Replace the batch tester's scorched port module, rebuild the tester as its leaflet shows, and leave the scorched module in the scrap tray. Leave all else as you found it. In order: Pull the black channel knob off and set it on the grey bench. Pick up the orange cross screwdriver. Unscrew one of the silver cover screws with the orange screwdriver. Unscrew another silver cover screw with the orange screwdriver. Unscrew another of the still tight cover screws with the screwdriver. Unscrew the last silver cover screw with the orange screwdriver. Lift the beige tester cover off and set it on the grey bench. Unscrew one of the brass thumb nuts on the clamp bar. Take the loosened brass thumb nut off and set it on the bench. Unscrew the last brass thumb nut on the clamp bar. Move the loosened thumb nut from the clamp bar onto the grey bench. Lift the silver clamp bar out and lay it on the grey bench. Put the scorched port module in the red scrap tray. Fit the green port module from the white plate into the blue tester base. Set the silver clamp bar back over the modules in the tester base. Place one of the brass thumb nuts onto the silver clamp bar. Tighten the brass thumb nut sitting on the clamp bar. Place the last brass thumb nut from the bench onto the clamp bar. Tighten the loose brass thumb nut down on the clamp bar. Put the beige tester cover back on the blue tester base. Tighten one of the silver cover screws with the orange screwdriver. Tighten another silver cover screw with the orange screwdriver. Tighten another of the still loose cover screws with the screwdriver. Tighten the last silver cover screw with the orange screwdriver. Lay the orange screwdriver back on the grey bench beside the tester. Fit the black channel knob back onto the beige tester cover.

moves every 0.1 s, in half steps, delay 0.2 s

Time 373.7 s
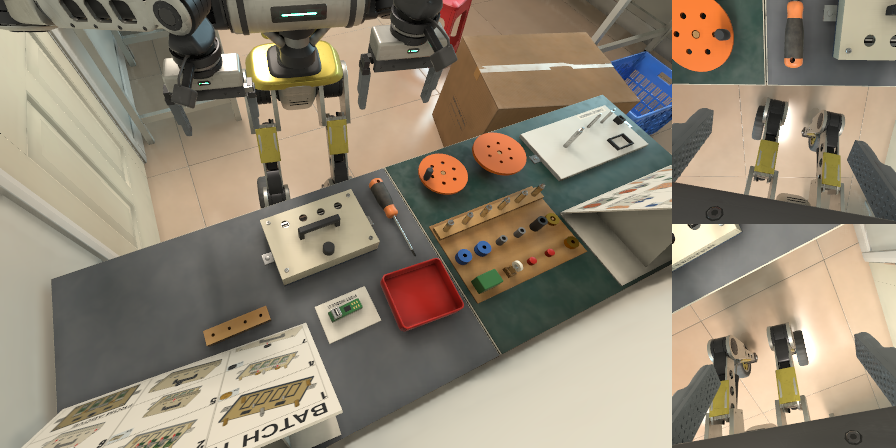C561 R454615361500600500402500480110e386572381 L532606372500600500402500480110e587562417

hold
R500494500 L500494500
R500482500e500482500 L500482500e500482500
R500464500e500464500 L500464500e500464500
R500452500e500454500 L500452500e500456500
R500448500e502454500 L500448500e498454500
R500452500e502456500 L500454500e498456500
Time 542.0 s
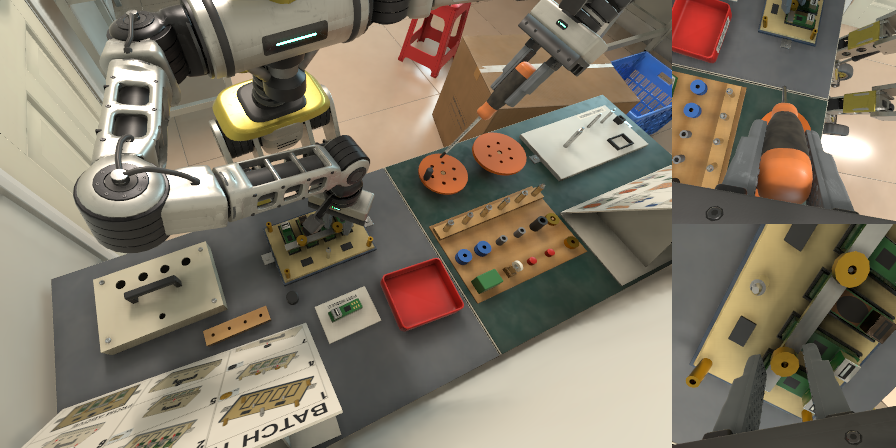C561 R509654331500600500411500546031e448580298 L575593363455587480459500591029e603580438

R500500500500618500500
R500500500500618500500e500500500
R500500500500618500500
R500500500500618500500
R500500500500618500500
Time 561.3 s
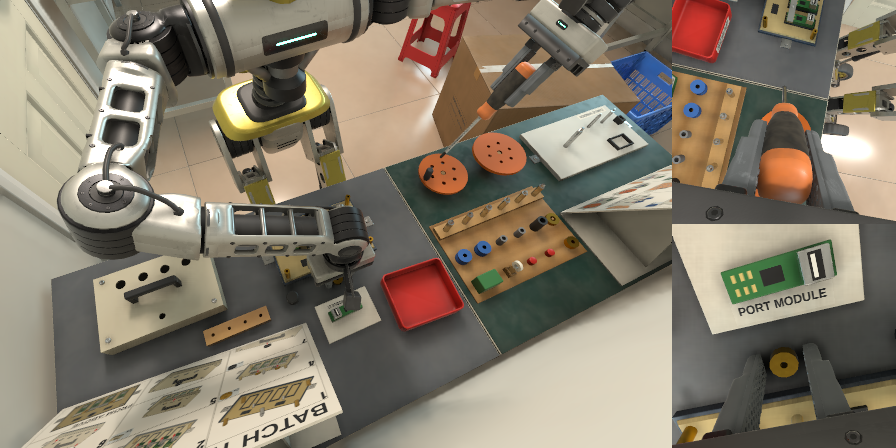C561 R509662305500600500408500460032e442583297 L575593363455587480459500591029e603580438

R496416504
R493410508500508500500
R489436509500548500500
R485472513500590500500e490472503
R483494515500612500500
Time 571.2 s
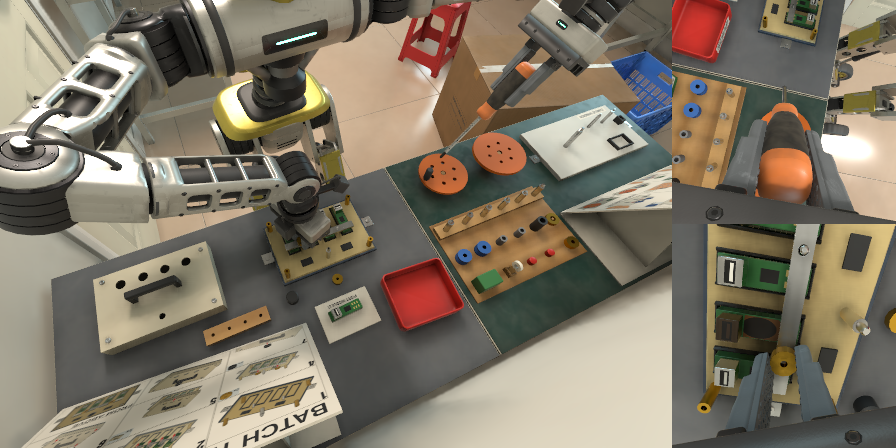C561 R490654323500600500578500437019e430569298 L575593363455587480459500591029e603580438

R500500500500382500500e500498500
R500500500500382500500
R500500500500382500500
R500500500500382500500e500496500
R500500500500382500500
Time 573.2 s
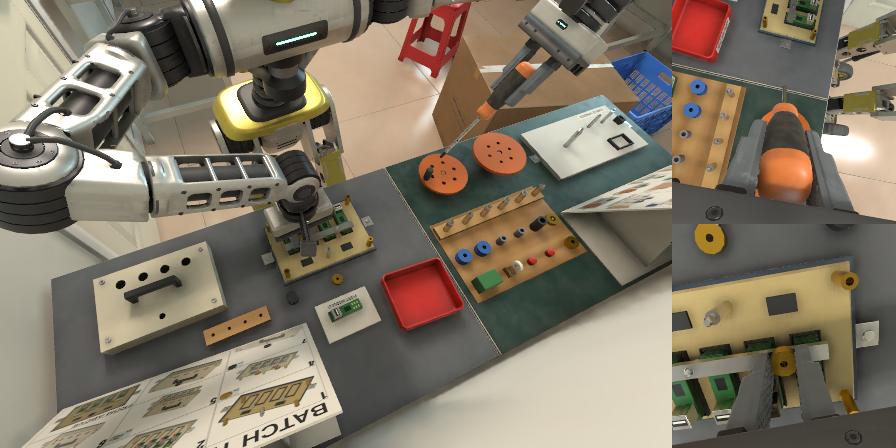C561 R490654323500600500417500444019e430568298 L575593363455587480459500591029e603580438

R500500500500382500500
R500500500500390500512
R500500500500432500500
R500500500500476500500
hold
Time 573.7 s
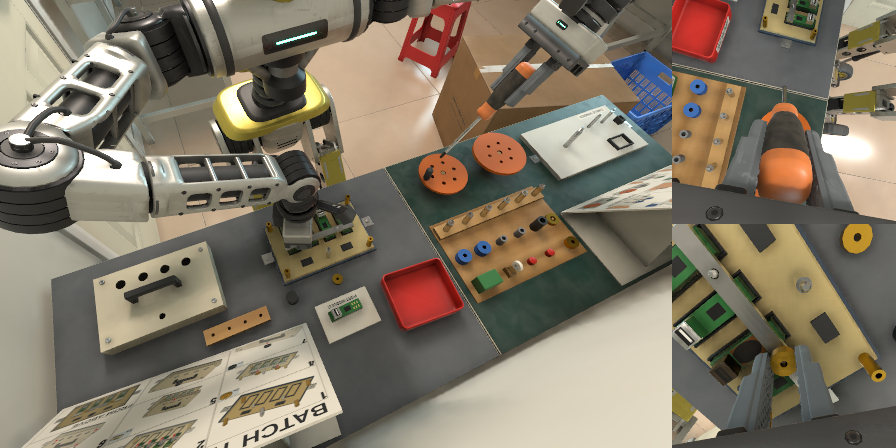C561 R490654323500600500511500401030e430569298 L575593363455587480459500591029e603580438

hold
hold
R500500500500550500500e504492502
R500500500500598500500
R500500500500616500500
R500500500500618500500
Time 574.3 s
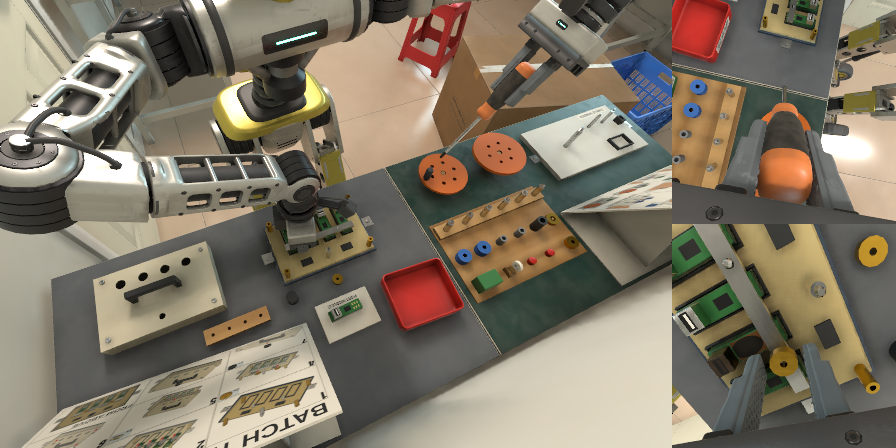C561 R490654323500600500507500400031e430568298 L575593363455587480459500591029e603580438

R500500500500618500500e502498500
R500500500500618500500
R500500500500618500500
R500500500500618500500e498500500
R500500500500618500500
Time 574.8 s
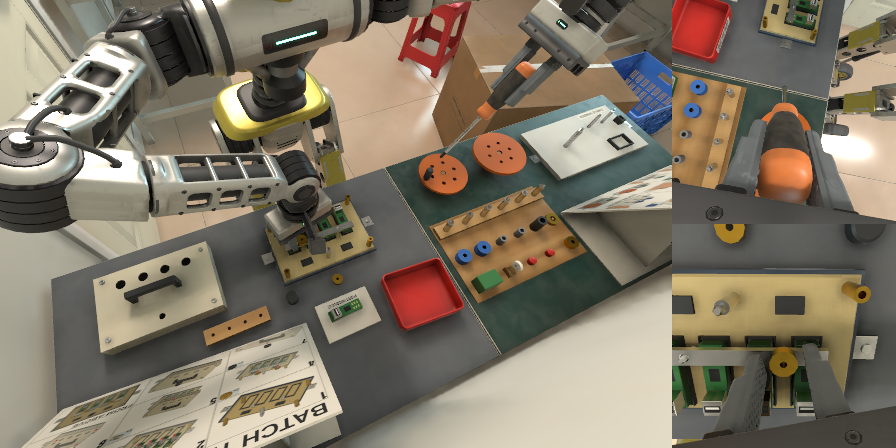C561 R491654323500600500414500449031e430568298 L575593363455587480459500591029e603580438

R500500500500618500500e498498500
R500500500500618500500
R500500500500618500500e500498500
R500500500500618500500
R500500500500618500500
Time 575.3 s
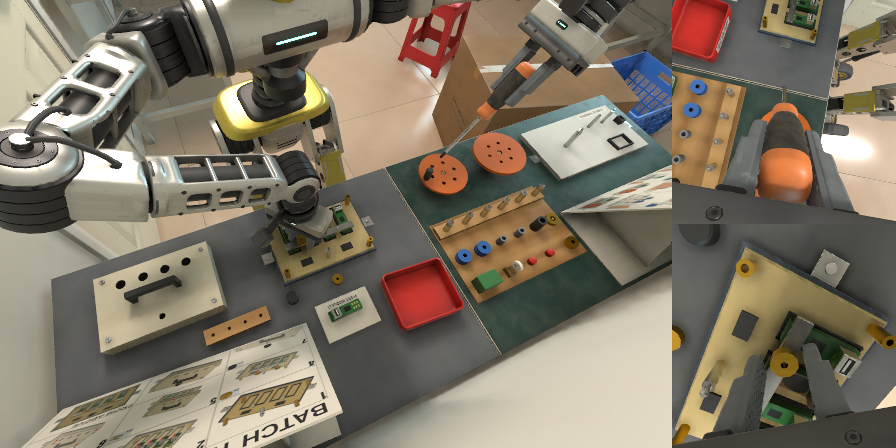C561 R490654323500600500416500554031e430569298 L575593363455587480459500591029e603580438

R500500500500618500500e504498502
R500500500500618500500
R500498500500616500500
R500500500500616500500
R500500500500618500500e502500500
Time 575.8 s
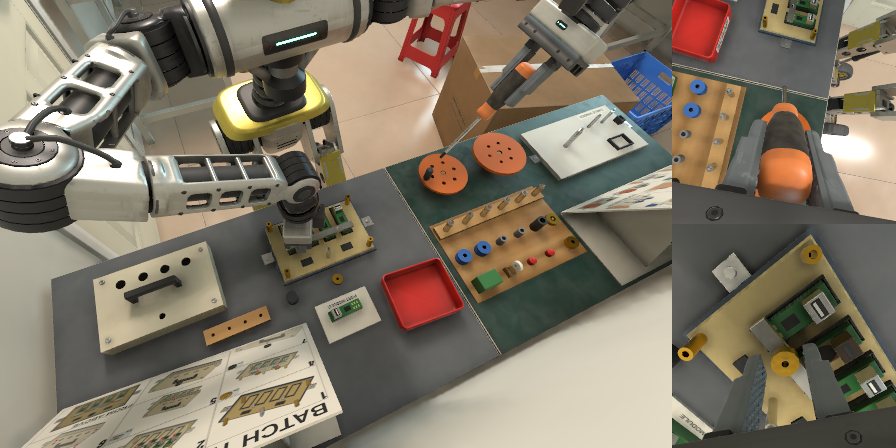C561 R491654323500600500511500599031e430568298 L575593363455587480459500591029e603580438

R500500500500618502500
R500500500500618502500
R500500500500618500500e504496502
R500500500498618500500
R500500502500618500500
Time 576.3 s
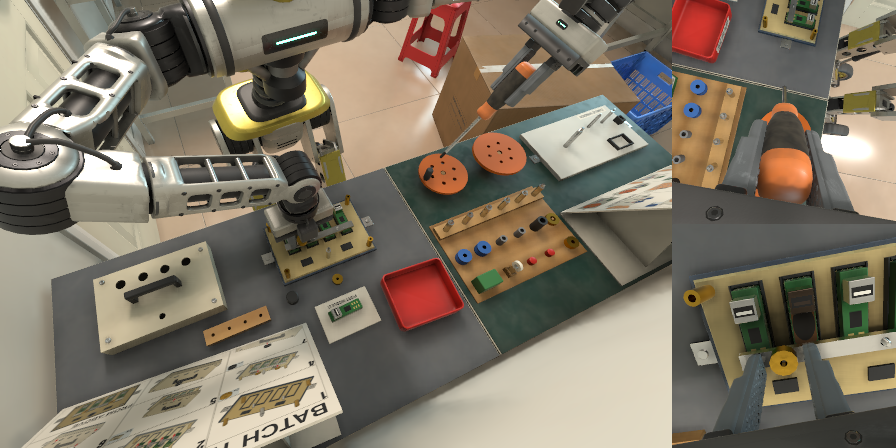C561 R491654323500600500594500535031e430569298 L575593363455587480459500591029e603580438

R500500502500618500500
R500500500500610500469e502498500
R500500500500568500500
R500500498500524500500
hold
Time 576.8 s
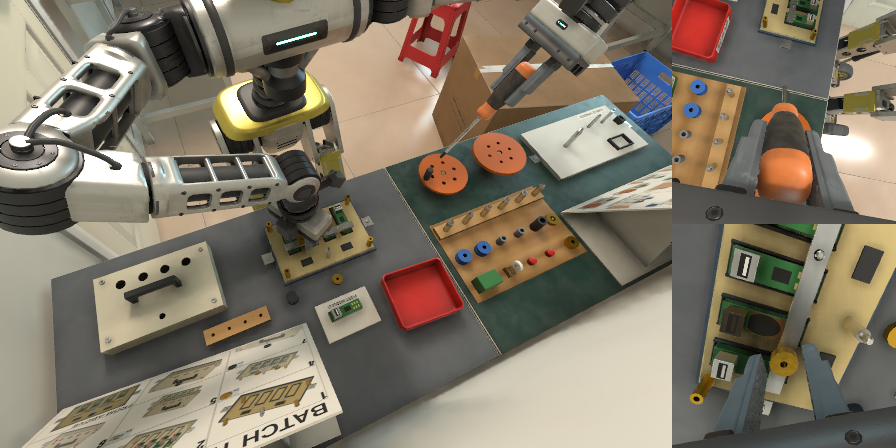C561 R491654323500600500575500434020e430569298 L575593363455587480459500591029e603580438

R500500498500492500500
R500500500500452500500
R500500500500406500500
R500500498500386500500e504498502
R500500498500382500500
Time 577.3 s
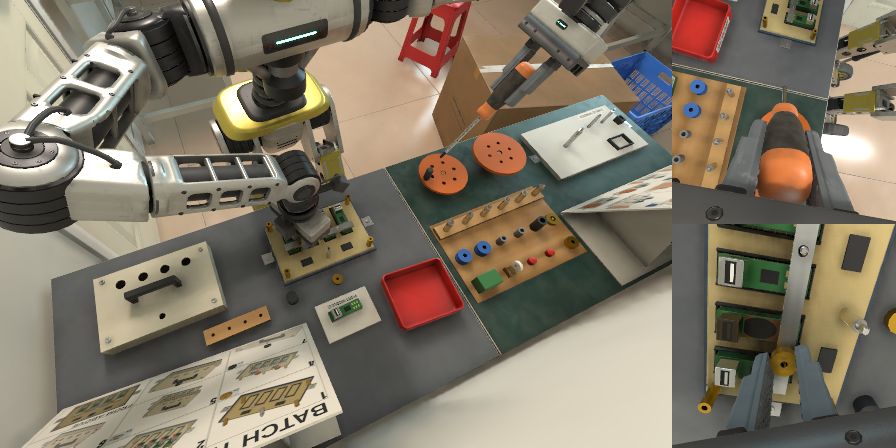C561 R491654323500600500577500437019e430569298 L575593364455587480459500591029e603580438

R500500498500382500500
R500500498500382500500e502498500
R500500498500382500500
R500500498500382500500
R500500498500382500500e500498500
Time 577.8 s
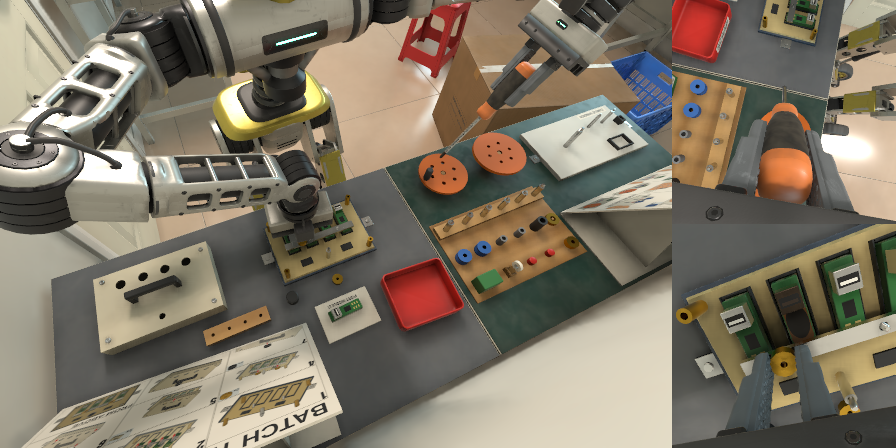C561 R490654323500600500592500540019e430569298 L575593363455587480459500591029e603580438

R500500498500382500500
R500500498500382500500
R500500500500382500500e500498500
R500500500500382500500
R500500500500382500500
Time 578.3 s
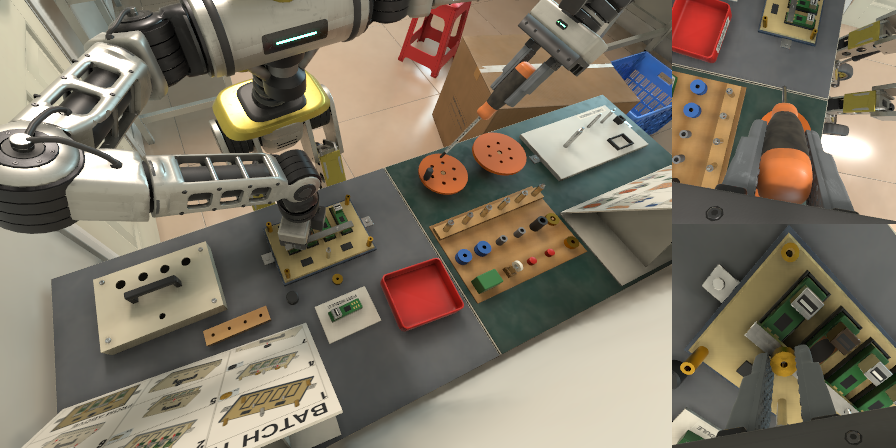C561 R490654323500600500505500600019e430569298 L575593364455587480459500591029e603580438

R500500500502382500500e498500500
R500500500502382500500
R500500500500382500500e498496500
R500500500500382500500
R500500500500382500500
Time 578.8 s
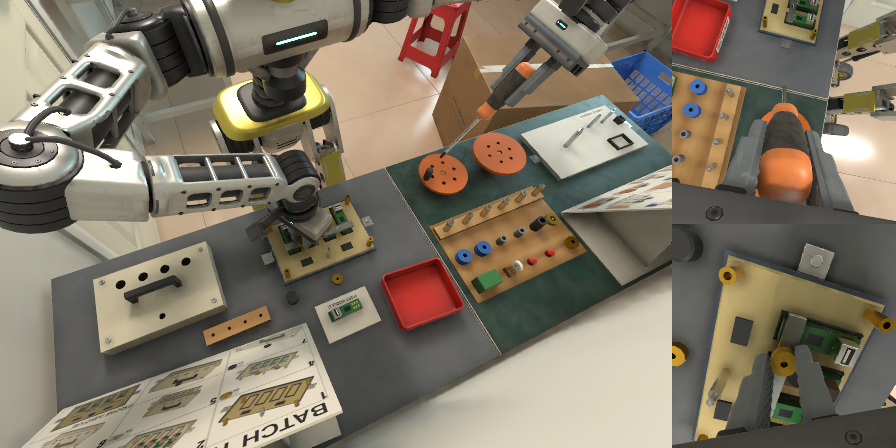C561 R490654323500600500413500549019e430569298 L575593364455587480459500591029e603580438

R500500500500382500500e500498500
R500500500500382500500
R500500500500382500500
R500500500500382500500e500498500
R500500500500382500500
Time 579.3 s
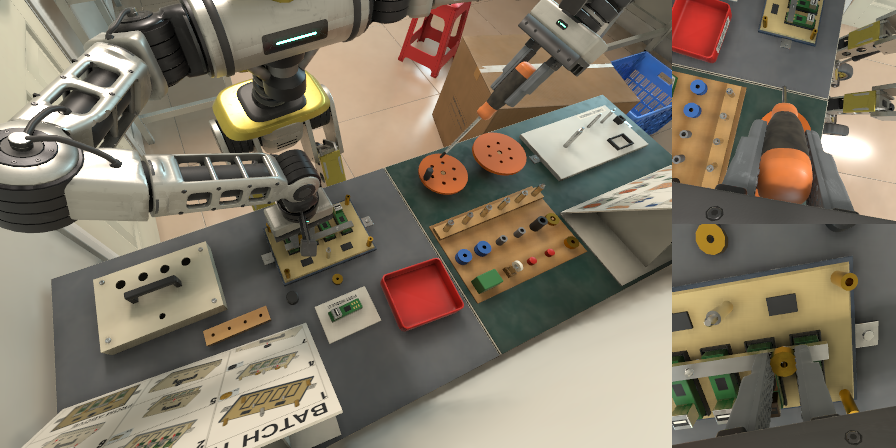C561 R491654323500600500417500444019e430568298 L575593363455587480459500591029e603580438

R500500500500382500500
R500500500500390500512e500498500
R500500500500432500500
R500500500500476500500
hold
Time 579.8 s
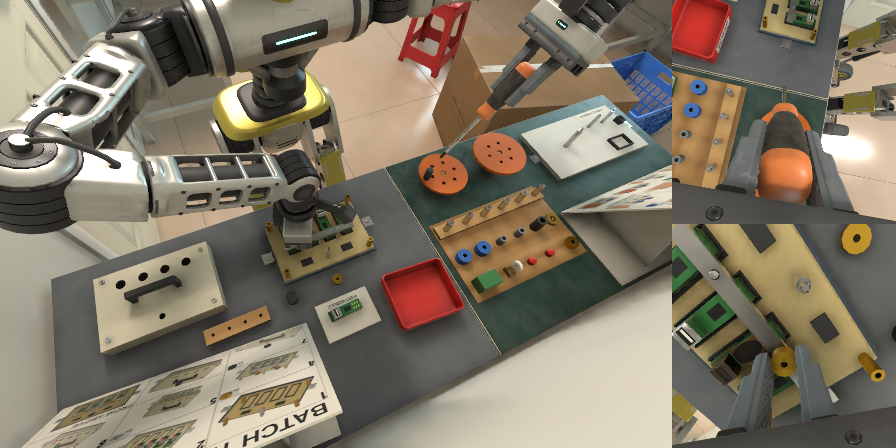C561 R491654323500600500511500401019e430568298 L575593363455587480459500591029e603580438

hold
hold
R500500500500550500500
R500500500500598500500e500498500
R500500500500616500500
R500500500500618500500
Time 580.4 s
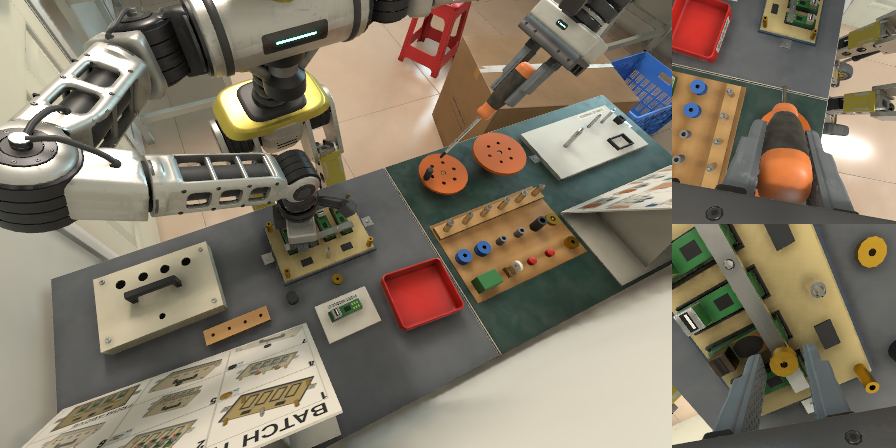C561 R491654323500600500507500400031e430568298 L575593363455587480459500591029e603580438

R500500500500618500500e500500500
R500500500500618500500
R500500500500618500500e500498500
R500500500500618500500
R500500500500618500500e500498500
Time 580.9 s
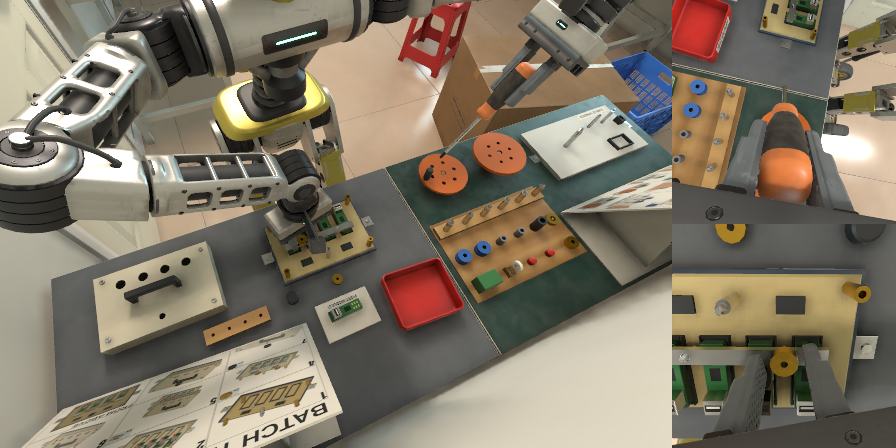C561 R491654323500600500414500449031e430568298 L575593363455587480459500591029e603580438

R500500500500618500500
R500500500500618500500
R500500500500618500500e498498500
R500500500500618500500
R500500500500618500500
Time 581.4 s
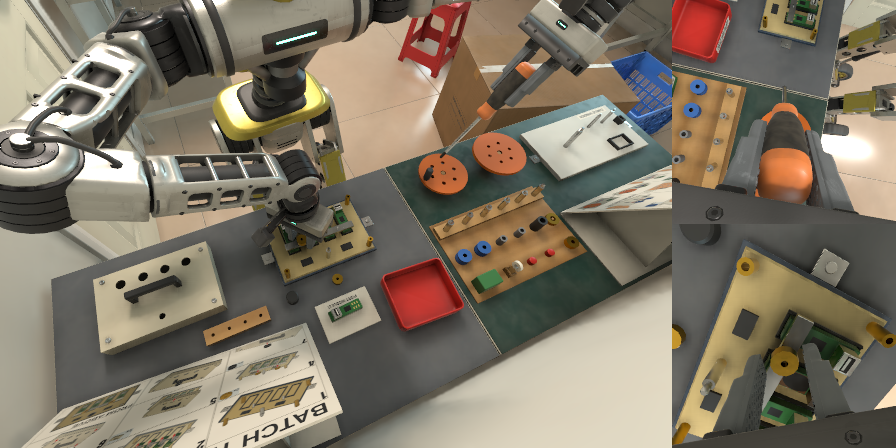C561 R491654323500600500416500554031e430569298 L575593363455587480459500591029e603580438

R500500500500618500500e500498500
R500500500500618500500
R500500500498616500500
R500500500500616500500e498500500
R500500500500618500500
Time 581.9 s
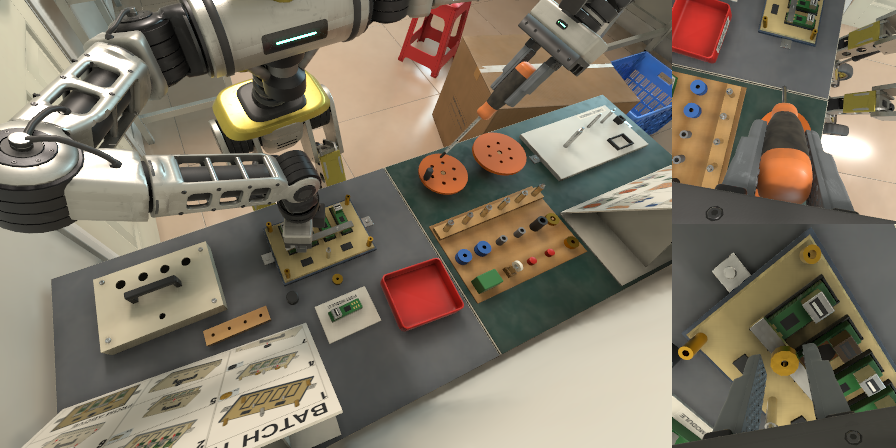C561 R491653323500600500511500599031e430568298 L575593363455587480459500591029e603580438

R500500500500620500500
R500500500500618500500e500498500
R498500500500618500500
R500500500500618502500
R500500500500618502500e504498500
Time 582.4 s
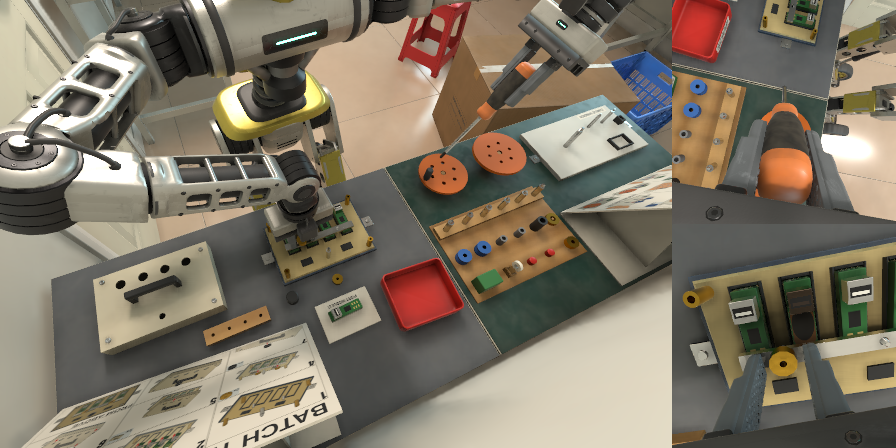C561 R491654323500600500594500535031e430569298 L575593363455587480459500591029e603580438

R500500500500618500500
R500500500500608500469
R500500500500568500500
hold
R500500500500504500500
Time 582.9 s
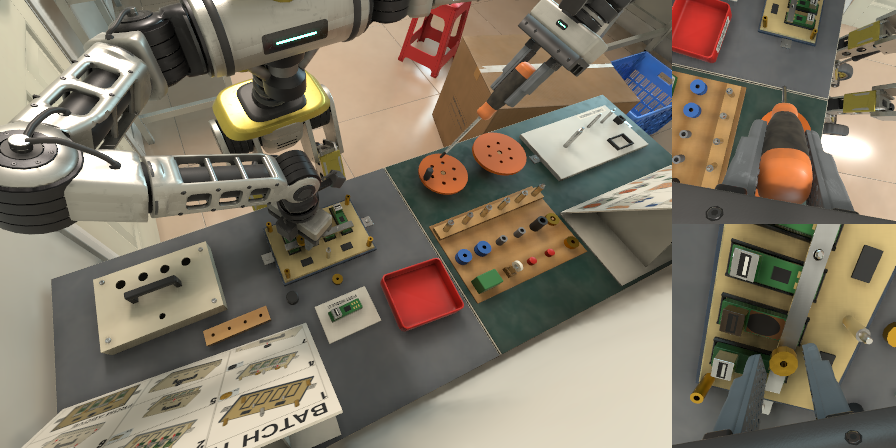C561 R491654323500600500575500434031e430569298 L575593363455587480459500591029e603580438

R500500500500492500500e504492502
R500500500500450500500
R500500500500406500500
R500500500500386500500
R500500500500384500500e502496500
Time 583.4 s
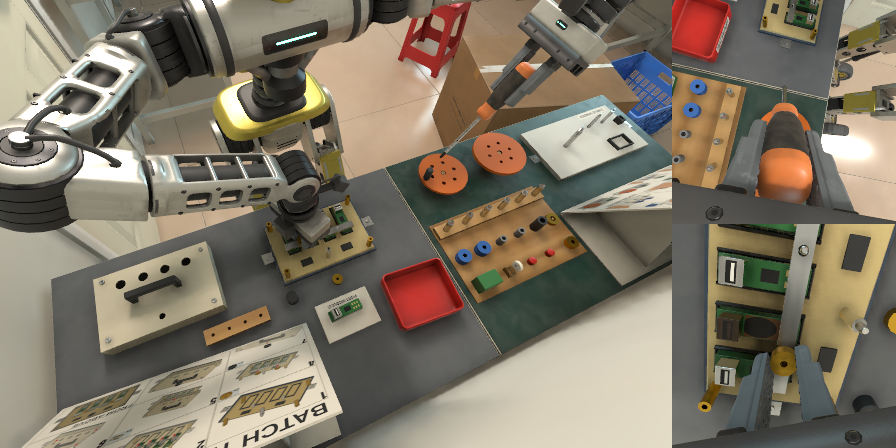C561 R491654323500600500578500437019e430568298 L575593364455587480459500591029e603580438

R500500500500382500500
R500500500500382500500
R500500500500382500500e500498500
R500500500500382500500
R500500500500382500500
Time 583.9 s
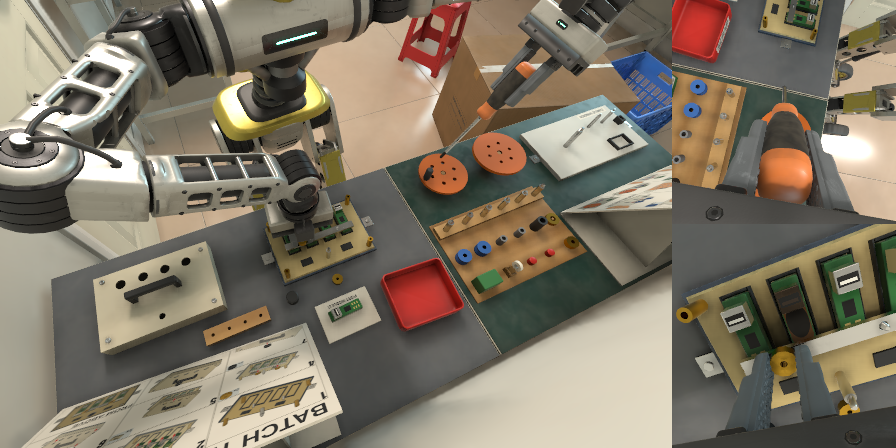C561 R491654323500600500592500540019e430569298 L575593363455587480459500591029e603580438

R500500500500382500500e498498500
R500500500500382500500
R500500500500382500500
R500500500502382500500e500498500
R500500500502382500500
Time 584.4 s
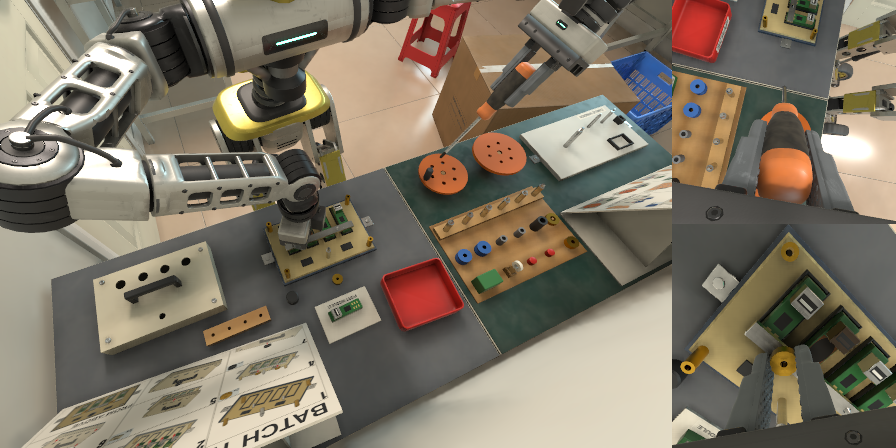C561 R491653323500600500505500600019e430568298 L575593364455587480459500591029e603580438

R500500500500382500500
R500500500500382500500e500498500
R500500500500382500500
R500500500500382500500
R500500500500382500500e500498500
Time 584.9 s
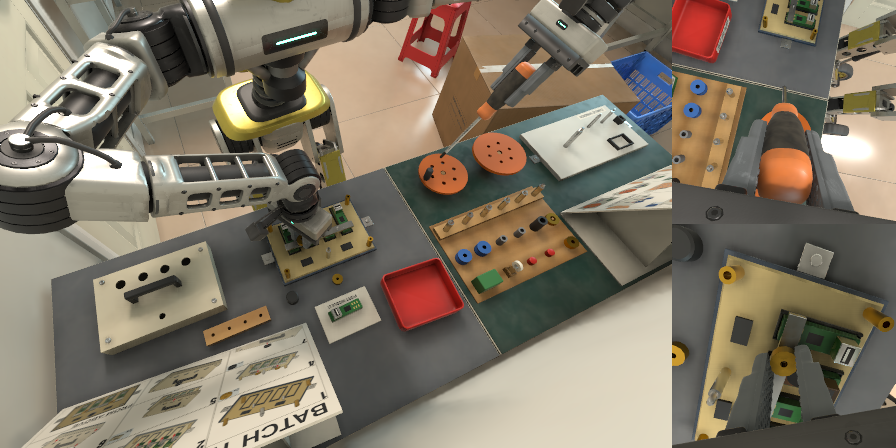C561 R491653323500600500413500549019e430568298 L575593363455587480459500591029e603580438

R500500500500382500500
R500500500500382500500
R500500500500382500500e498500500
R500500500500382500500
R500500500500382500500
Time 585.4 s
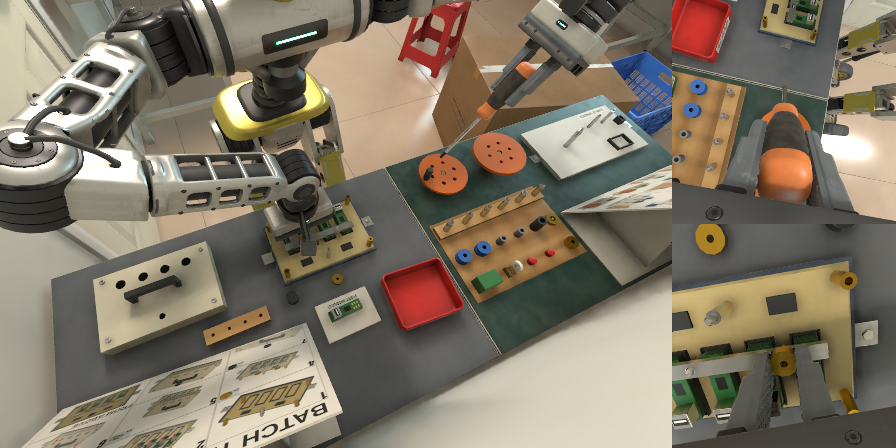C561 R491653323500600500417500444019e430569298 L575593363455587480459500591029e603580438

R500500500500382500500e500498500
R500500500500390500512
R500500500500432500500
R500500498500476500500
hold
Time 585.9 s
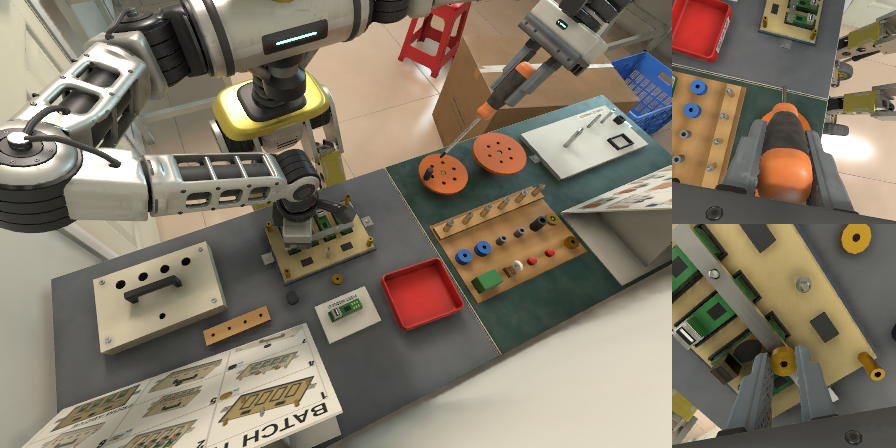C561 R491653323500600500510500401030e430568298 L575593363455587480459500591029e603580438

R500500500
hold
hold
R500500500500548500500e500498500
R500500500500598500500
R500500500500616500500e500498500
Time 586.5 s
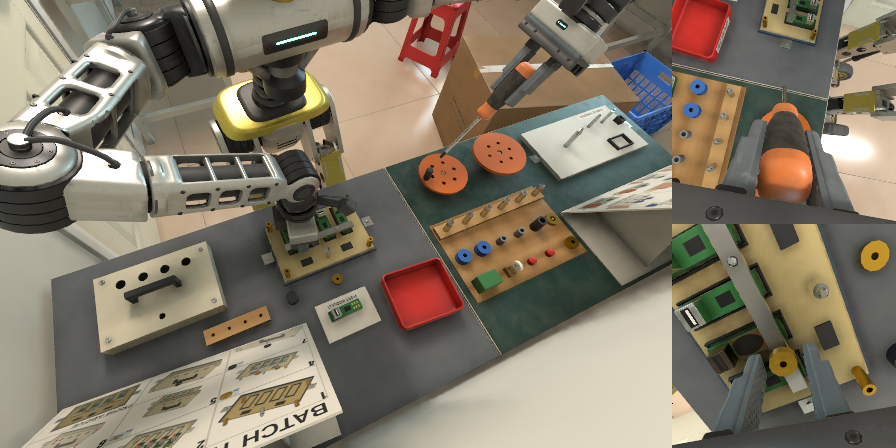C561 R491653323500600500521500402031e430569298 L575593363455587480459500591029e603580438

R500500500500618500500
R500500500500618500500e500498500
R500500500500618500500
R500500500500618500500e500498500
R500500500500618500500
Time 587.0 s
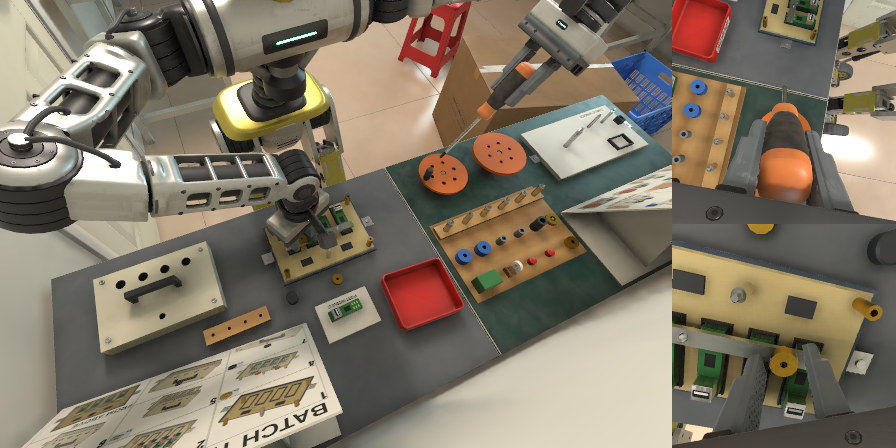C561 R491653323500600500428500431031e430568298 L575593363455587480459500591029e603580438

R500500500500618500500e500498500
R500500500500618500500
R500500500500618500500
R500500500500618500500e498500500
R500500500500618500500
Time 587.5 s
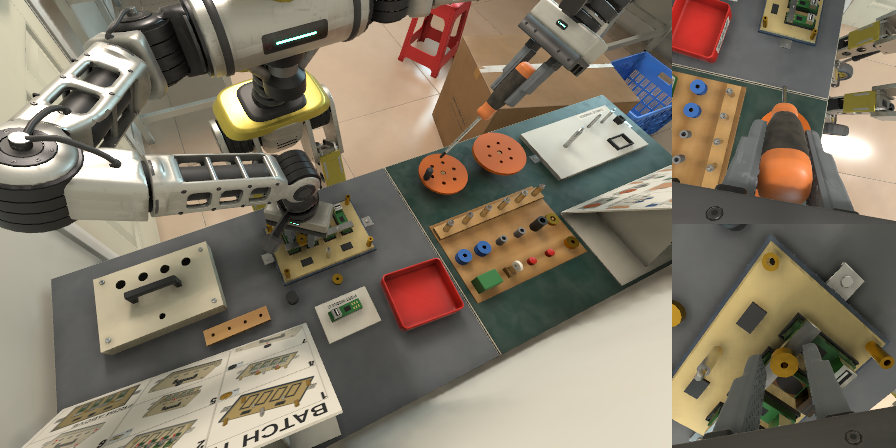C561 R491653323500600500406500534031e430568298 L575593363455587480459500591029e603580438

R500500500500618500500e504494502
R500500500500618500500
R500500500500618500500
R500500500500618500500
R500500500498618500500e502498500
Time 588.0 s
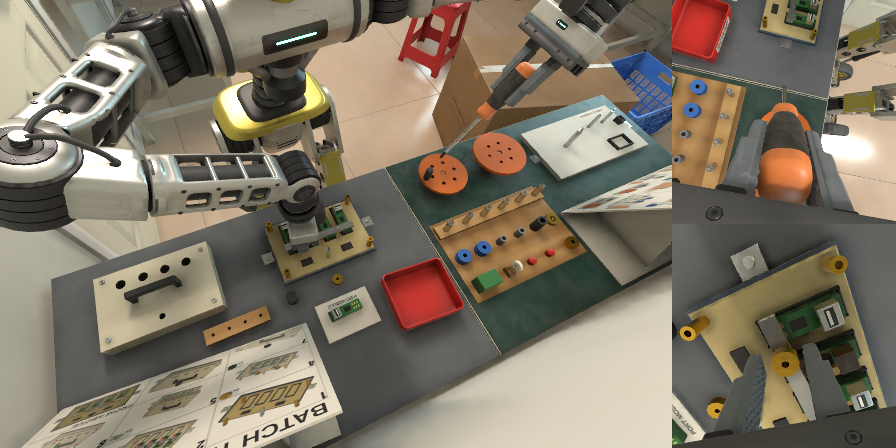C561 R491653323500600500488500599031e430568298 L575593363455587480459500591029e603580438

R500500502498618500500
R500500502500616500500
R500500500500618500500e500498500
R500500498500618500500
R500500500500618500500
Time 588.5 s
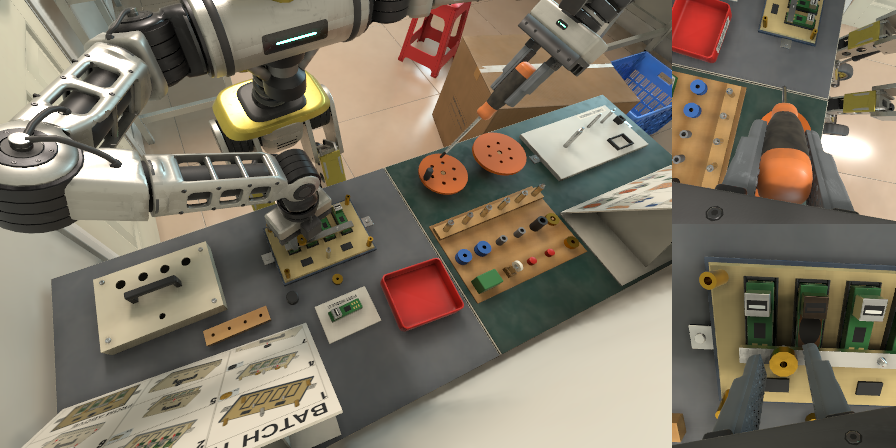C561 R491653323500600500583500555031e430569298 L575593363455587480459500591029e603580438

R500500500500618500500e502498500
R500500500500618500500
R500500500500610500469
R500500500500568500500
R500500500500524500500
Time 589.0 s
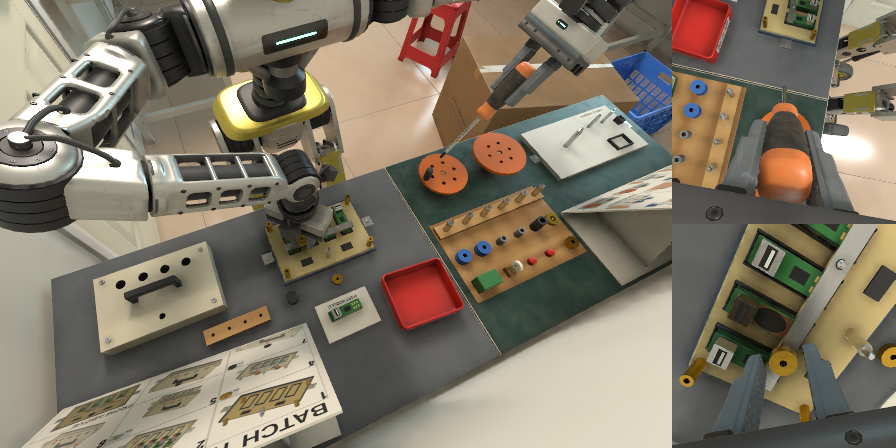C561 R491653323500600500586500450031e430568298 L575593363455587480459500591029e603580438

hold
R500500500500492500500
R500498500500454500500e502492502
R500498500500412500500
R500498500500392500500
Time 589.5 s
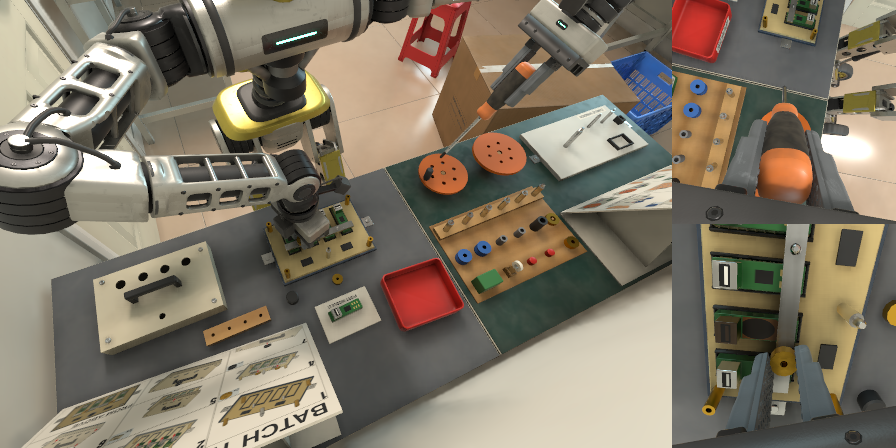C561 R490653323500600500569500427019e430569298 L575593363455587480459500591029e603580438

R500498500500388500500e500498500
R500498500500388500500
R500498500500390500500
R500498500500390500500e498498500
R500498500500388500500
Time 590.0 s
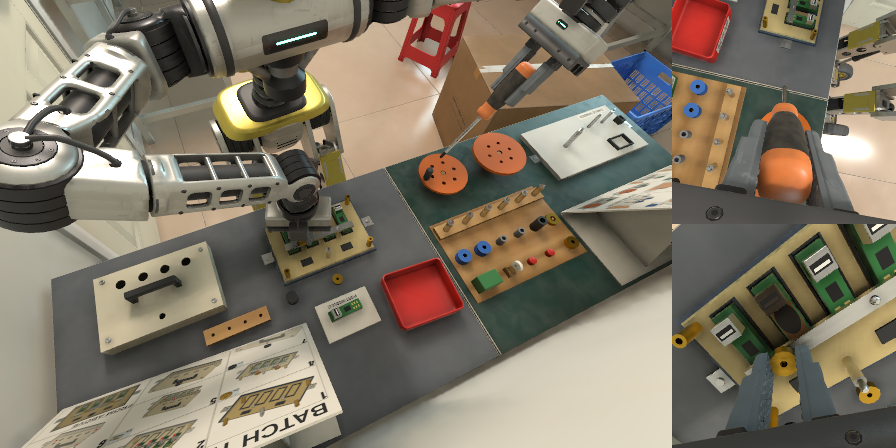C561 R491653323500600500599500513019e430568298 L575593363455587480459500591029e603580438

R500498500500388500500
R500498500500388500500e498496500
R500498500500388500500
R500498500500388500500
R500498500500390500500e498498500
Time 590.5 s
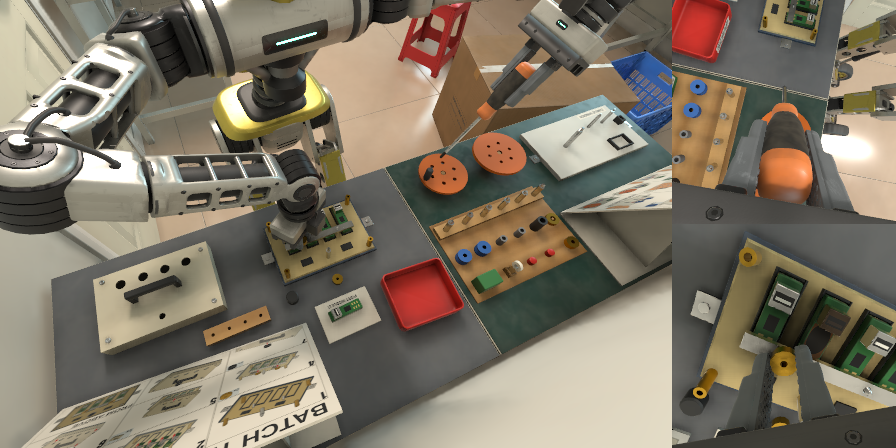C561 R491653323500600500538500592019e430568298 L575593363455587480459500591029e603580438

R500498500500390500500
R500498500500388500500
R500498500500388500500e498498500
R500498498500388500500
R500498498500388500500e498498500
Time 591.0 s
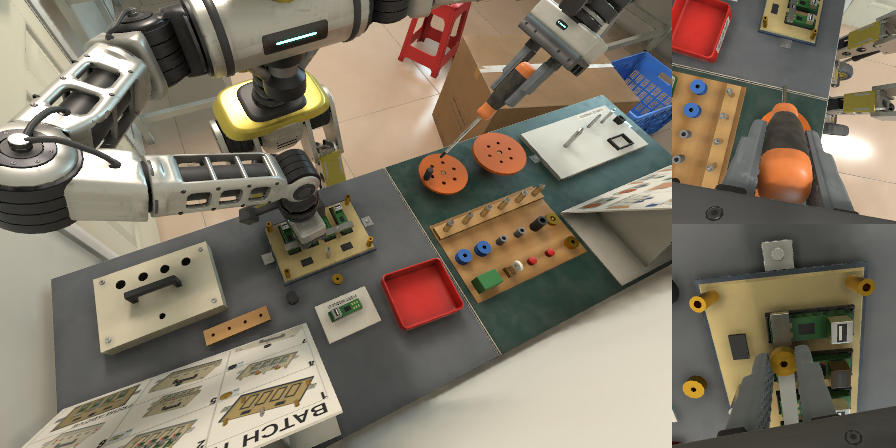C561 R491653323500600500439500579019e430569298 L575593363455587480459500591029e603580438

R500498498500390500500
R500498498500390500500e504496502
R500498498500388500500
R500498498500388500500
R500500500500390500500e502498500
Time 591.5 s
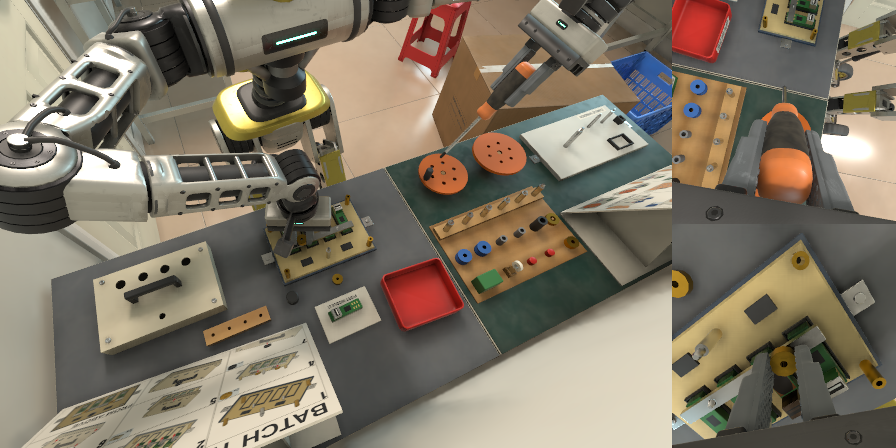C561 R491653323500600500401500487019e430568298 L575593363455587480459500591029e603580438

R500500500500390500500
R500500500500388500500
R500500500500396500500
R500498500500434500500e504492502
R500494500
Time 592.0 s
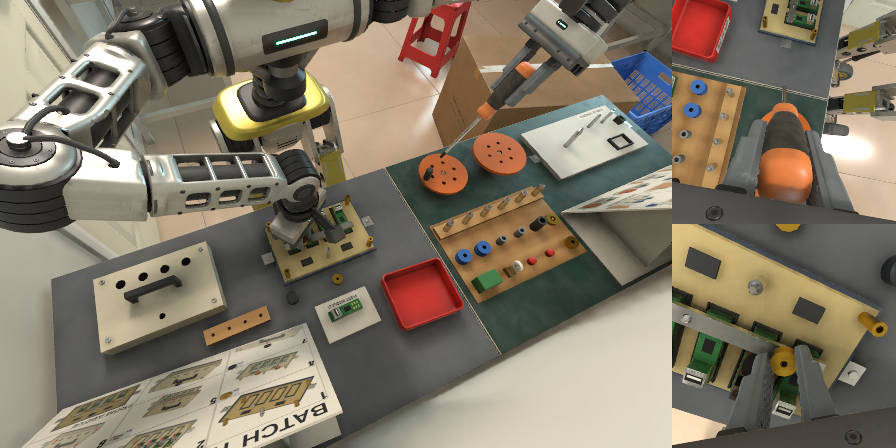C561 R491653323500600500461500408019e430569298 L575593363455587480459500591029e603580438

R500492500
R500492500
hold
hold
hold
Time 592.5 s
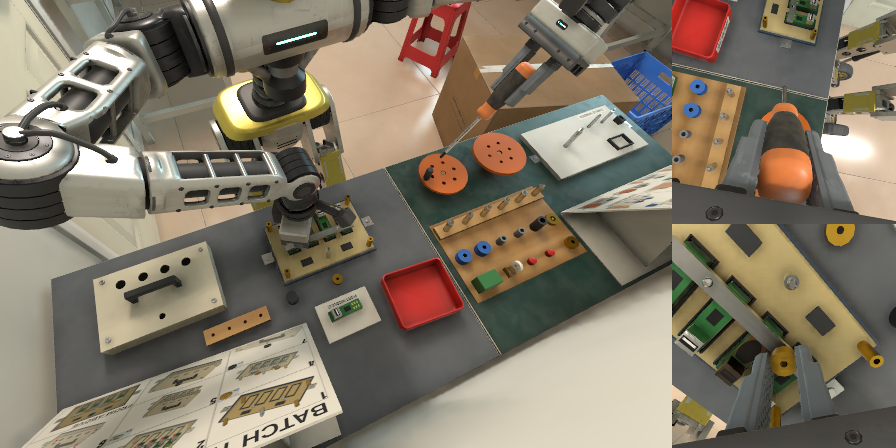C561 R491652323500600500489500401019e430567298 L575593363455587480459500591029e603580438

R500476498
R503456490500508500500
R513464463500548500500
R522486435500588500500
R527500422500606500500e506502498
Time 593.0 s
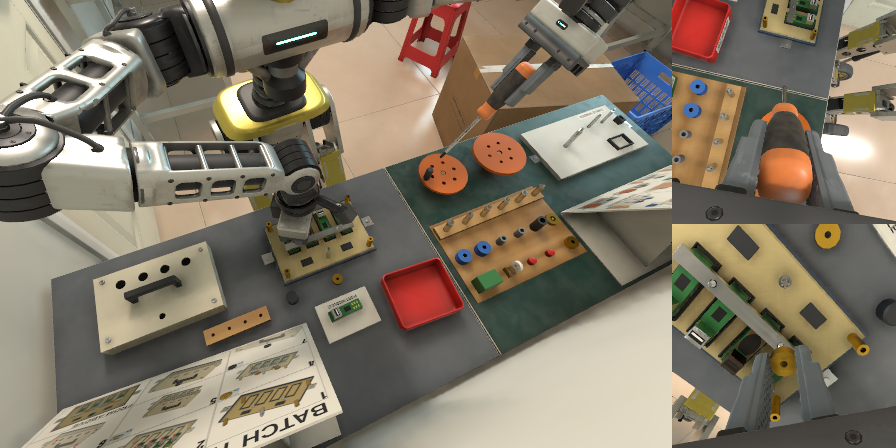C561 R491646321500600500482500402019e428565299 L575593364455587480459500591029e603580438

R527508424500606500500e516502499
R522528437498586500500
R515550453498562500500
R508564474500534500500
R503564492
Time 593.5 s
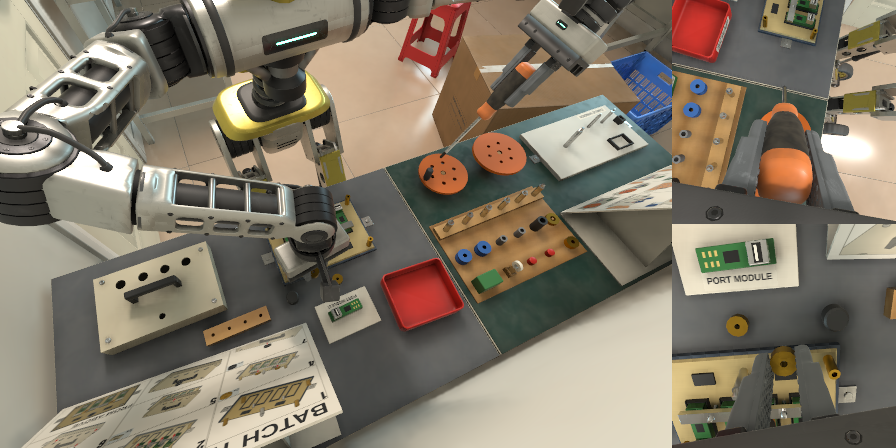C561 R498649303500600500413500451019e430566298 L575593363455587480459500591029e603580438

R500546500
R500528500498500500513
R500512500
R500504502
hold
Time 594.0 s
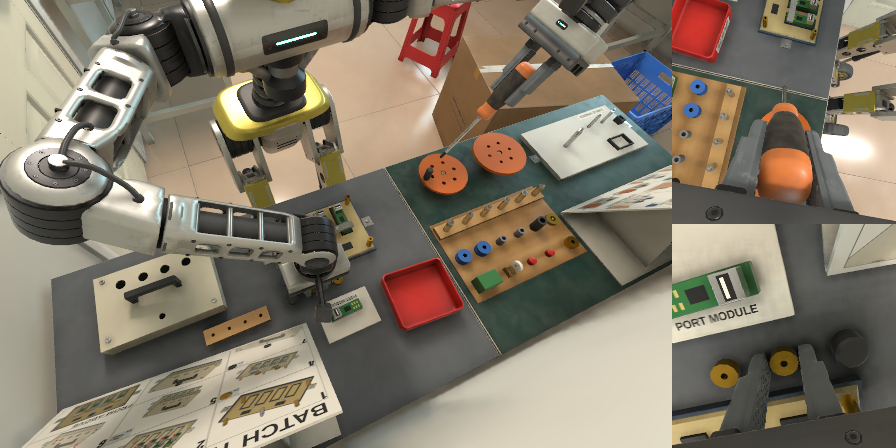C561 R498662300500600500408500460032e434573297 L575593363455587480459500591029e603580438

R500500500
hold
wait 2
R500474500
R500444502500500500497
R501424508500506500500e485452509
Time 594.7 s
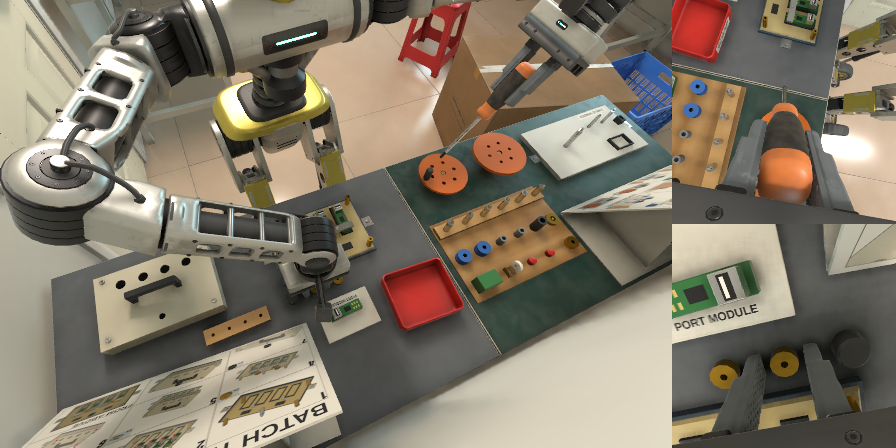C561 R498661301500600500408500460032e434574297 L575593363455587480459500591029e603580438

R503422516500520500500
R506444534500556500500
R507472553502592500500
R510490563500606500500e525470510
R512494567500610500500e533468512
